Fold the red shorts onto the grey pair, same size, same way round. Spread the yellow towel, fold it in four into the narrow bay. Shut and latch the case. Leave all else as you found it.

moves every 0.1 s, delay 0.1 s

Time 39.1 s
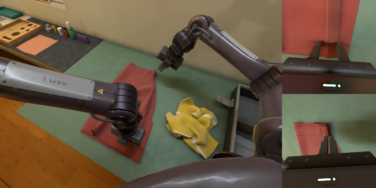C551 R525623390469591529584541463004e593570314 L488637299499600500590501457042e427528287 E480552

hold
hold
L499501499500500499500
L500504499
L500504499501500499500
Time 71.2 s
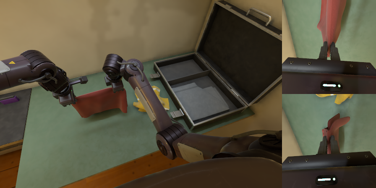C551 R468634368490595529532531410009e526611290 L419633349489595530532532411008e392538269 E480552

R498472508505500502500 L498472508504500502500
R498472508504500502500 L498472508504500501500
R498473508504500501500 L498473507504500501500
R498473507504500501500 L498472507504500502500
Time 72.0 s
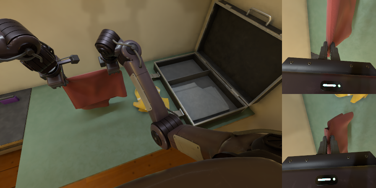C551 R465610376486590540530543415008e522604296 L416609357485590542530544415008e392528265 E480552

R499485505503500501500 L499484504502500501500
R500492502 L500491502
hold
L501499498
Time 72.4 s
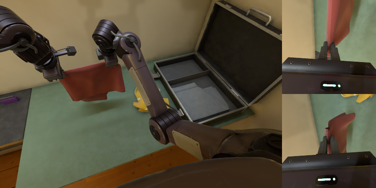C551 R464603378485589544530546416008e520602299 L415603360484588544529547417008e392525265 E480552

hold
hold
hold
R502499499
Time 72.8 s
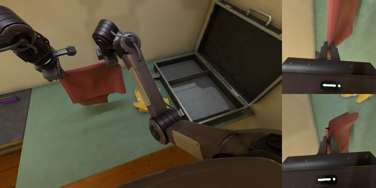C551 R464604378485589544530546416008e521602299 L415603360484588544529547417008e392525265 E480552

hold
hold
R502499499
hold
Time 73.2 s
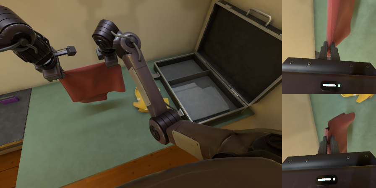C551 R464604378485589544530546416008e521602299 L415603360484588544529547417008e392525265 E480552

hold
hold
hold
hold
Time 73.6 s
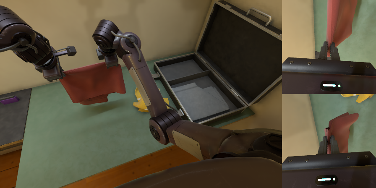C551 R464604378485589544530546416008e521602299 L415603360484588544529547417008e392525265 E480552

hold
hold
hold
hold
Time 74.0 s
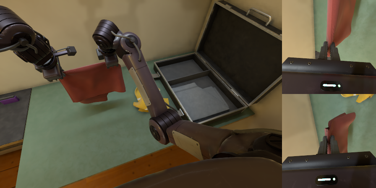C551 R464604378485589544530546416008e521602299 L415603360484588544529547417008e392525265 E480552

hold
hold
hold
hold
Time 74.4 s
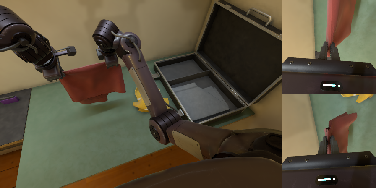C551 R464604378485589544530546416008e521602299 L415603360484588544529547417008e392525265 E480552

hold
hold
hold
hold
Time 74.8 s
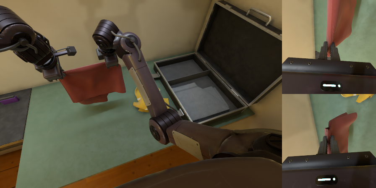C551 R464604378485589544530546416008e521602299 L415603360484588544529547417008e392525265 E480552

hold
hold
hold
hold
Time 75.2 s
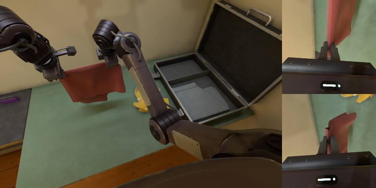C551 R464604378485589544530546416008e521602299 L415603360484588544529547417008e392525265 E480552

hold
hold
hold
hold
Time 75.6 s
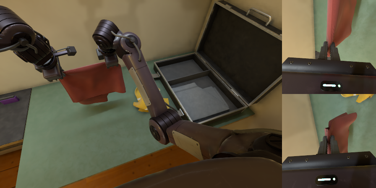C551 R464604378485589544530546416008e521602299 L415603360484588544529547417008e392525265 E480552

hold
hold
hold
hold
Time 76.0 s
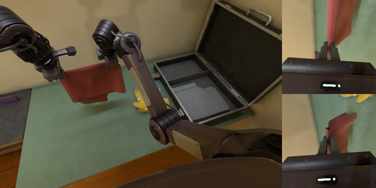C551 R464604378485589544530546416008e521602299 L415603360484588544529547417008e392525265 E480552

hold
hold
hold
hold
B501498497
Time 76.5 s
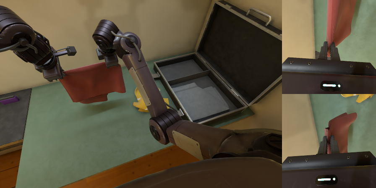C551 R464604378485589544530546416008e521602299 L415603360484588544529547417008e392525265 E480552

B506492488
B512482474
B517472460
B522464449
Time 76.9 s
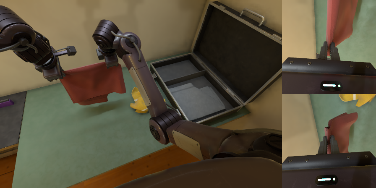C551 R465603379486588544530547417008e523602301 L416602361484588545530548417008e395526267 E480552

B527457440
B529452433
B529450430
B529450430
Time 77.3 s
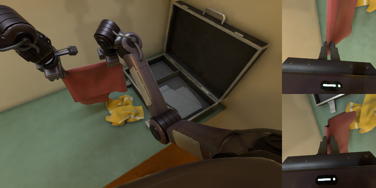C552 R465604379485589544530546416008e522602298 L416603360484588544529547417007e394525265 E480552

R501497495 L501497495 B528453433
B525457439
B522463448
B518471458
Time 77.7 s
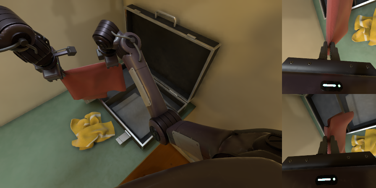C552 R464604378485589544530546416008e520602297 L415603359484588544529547417007e392525263 E480552

B512481471
B506491485
hold
hold
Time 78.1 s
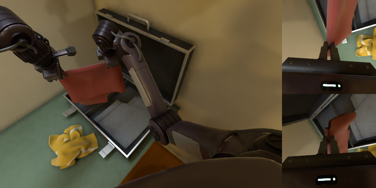C552 R464604377485589544530546416008e519602296 L415603359483588544529547417007e390525262 E480552

hold
R503500502500501500500
hold
hold
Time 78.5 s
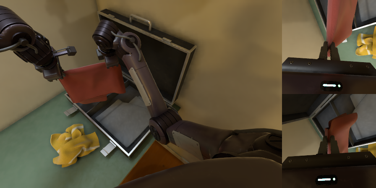C551 R465603379486589544530546417008e522602300 L416603360484588545530547417007e393526266 E480552

hold
hold
hold
hold
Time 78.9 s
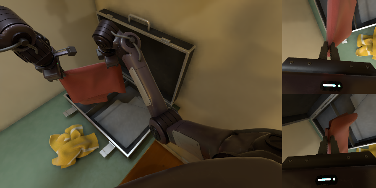C552 R464604378485589544529546416008e520602299 L415603360484588544529547417007e392525264 E480552

hold
hold
hold
hold
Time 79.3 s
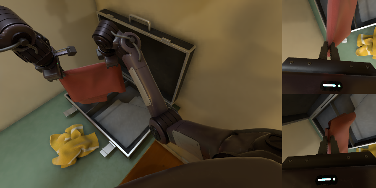C551 R464604378486589544529546416008e521602299 L415603360484588544529547417007e392525265 E480552

hold
hold
hold
hold
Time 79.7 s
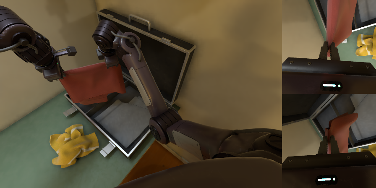C551 R465604378486589544529546416008e521602299 L416603360484588544529547417007e392525265 E480552

hold
hold
hold
hold
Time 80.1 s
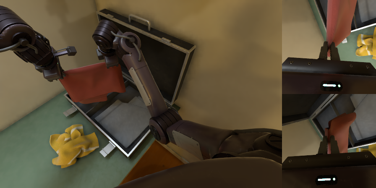C551 R464604378486589544529546416008e521602299 L415603360484588544529547417007e392525265 E480552

hold
hold
hold
hold
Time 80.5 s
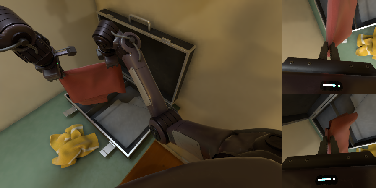C551 R465604378486589544529546416008e521602299 L415603360484588544529547417007e392525265 E480552

hold
hold
hold
hold
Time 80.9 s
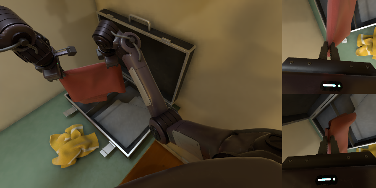C551 R465604378486589544529546416008e521602299 L415603360484588544529547417007e392525265 E480552

hold
hold
hold
hold
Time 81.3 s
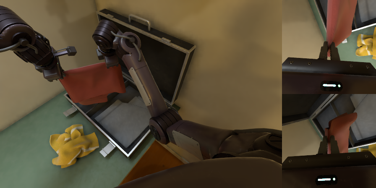C551 R465604378486589544529546416008e521602299 L415603360484588544529547417007e392525265 E480552

R503499502500498500500 L506499498500498500500
R504499507501496499500 L510499497500496500500
R505499511501495499500 L515499496500494501500
R506498513501493499500 L519499496500493501500
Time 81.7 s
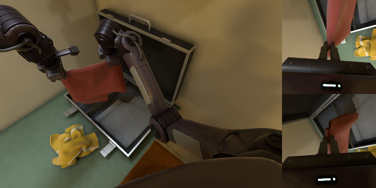C551 R465604381485589544533546418008e521601300 L418603359482588544533547418007e394525266 E480552

R506499513502492499500 L520499496500492500500
R506499512502492499500 L518500495500491500500
R505499511501492499500 L516500495500491500500
R504499510502492498500 L515500495500492500500
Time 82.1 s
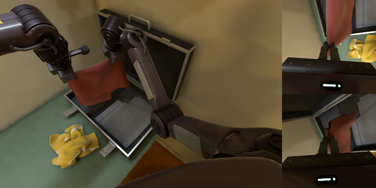C552 R467604386481588543542547423008e521599302 L425603358477588541542547422007e398525271 E480552

R504500509502492498500 L514501495500492500500e516499512
R504500508502492499500 L513502495500491500500e518496511
R505501507501492499500 L512501496500491500500e518495510
R504501506501492498500 L511501496500492500500e517497510
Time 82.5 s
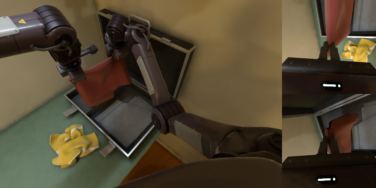C552 R469605392478588543554548431008e522597305 L432604356471588537553547430007e405524275 E480552

R503501504502491498500 L510502495500492500500e516498509
R502501503502491499500 L508503495500491500500e516498508
R501501502501492499500 L506503495500491500500e516498508
R501501501501493498500 L504503496500492500500e514499507
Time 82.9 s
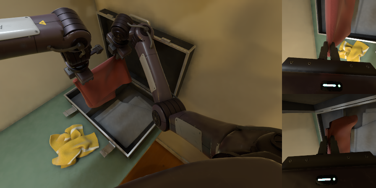C552 R469606394474587541564547439008e522596306 L435606355467588533562547437007e412522278 E480552

R501504499501494498500 L503504496500494500500e512500506
R501507498501496499500 L502507496500496500500e510501505
R501512498 L501513496e508502504
R502517497 L501518497e506506505
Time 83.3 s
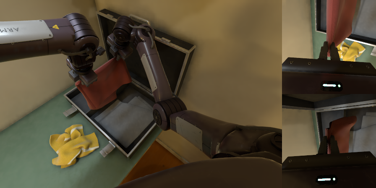C552 R470608395473588540569546445008e523596307 L436608354464588530567547442007e416521280 E480552

R503521497 L502521497
R502521497 L502522497
R503519496 L502519497
R504516495 L503515496
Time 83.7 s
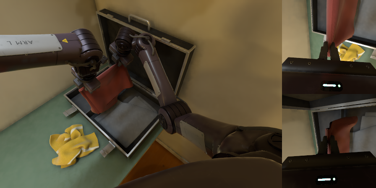C552 R470618394473588540569546445008e528600306 L437619353464588530567547443007e417524282 E480552

R507512493 L506513492
R510510490 L510511489
R513509487 L513509487
R515509486 L514509486
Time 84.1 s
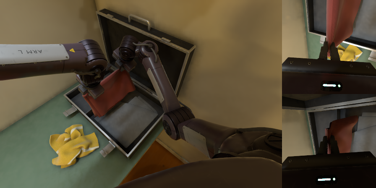C552 R473624392473588540569547445008e532604302 L440624351464588531567547443007e418528284 E480552

R514509487e509508492 L514509487
R513510488e510507494 L513510488
R512510489 L512511488
R512510489 L511511488
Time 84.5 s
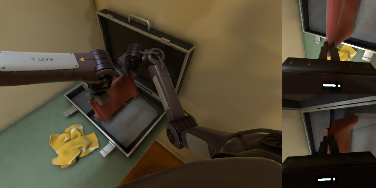C551 R480629386473588540569547445008e535609297 L447630345464588531567547443007e420530286 E480552

R511510489 L511510489e509504504
R511511489 L511511489
R511511489 L511511488
R511511489 L511512488
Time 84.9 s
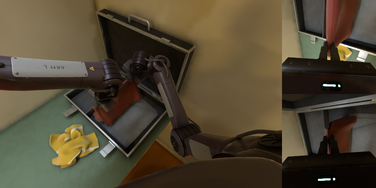C551 R484634382473588540569547445008e538613292 L451634342464588531567547443007e424533287 E480552

R511511489 L510512490
R510511490 L510512490
R508509492 L508509491
R506506494 L505506493
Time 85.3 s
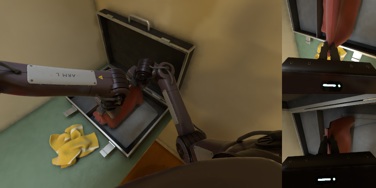C551 R489640378473588540569547445008e543617287 L456640337464588531567547442007e427537289 E480552

R503503496 L502503496
L500500498
hold
hold
hold
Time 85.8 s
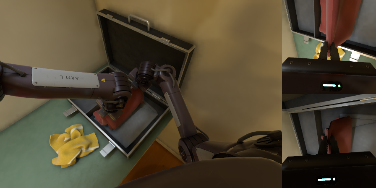C551 R491642377473588540569547445008e545618285 L457642336464588531567547443007e428538289 E480552

hold
R498498498 L499499498
hold
R499498499
L499499499
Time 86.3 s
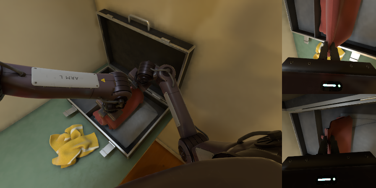C551 R490642377473588540569547445008e545618285 L457642336464588531567547443007e428538289 E480552

hold
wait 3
R499494499 L498495499
R497490500 L497490501
R495486503 L495486503
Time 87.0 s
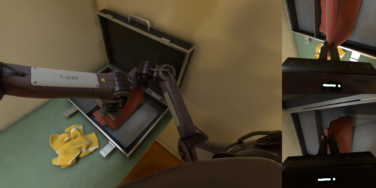C551 R490641377473588540569547445008e544617285 L457641336464588531567547443007e427538289 E480552

R494484504 L492484504
R493484505501499500500 L491485505
R491487506 L491487505
R490491507 L490491507
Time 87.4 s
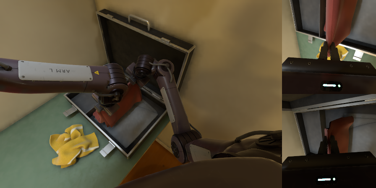C551 R488636379472588540569547445008e538616288 L455636338464588531567547443007e425534288 E480552

R489493509 L488494509
R487495511 L485496511
R484496512 L483497512e495498498
R485497511 L485497510e496498498
